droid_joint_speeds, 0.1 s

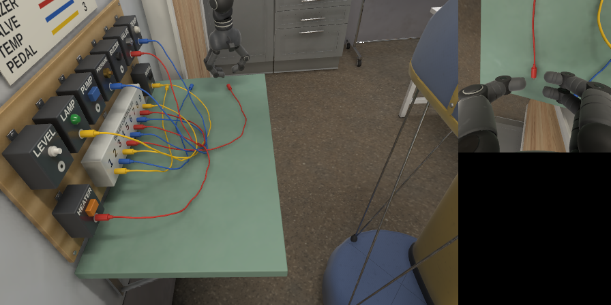R joints 110 64 -129 114 -70 -6 121, 634 -497 876, 2 -10 -100, 96 29 -1, 29, tips 0 -26 158, 15 25 160, -15 25 160. Torso joints 730. Base. Camera 534 523 1410, 10 -73 -67, -99 -4 -9

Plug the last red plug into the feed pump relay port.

[-0.35, 0.05, 0.28, -0.07, -0.02, -0.14, -0.07, 0.80, 0.000, 0.000, 0.000, 0.000, 0.000, 0.000, 0.000, 0.000, 0.000, -0.001, 0.000, 0.000, 0.00]
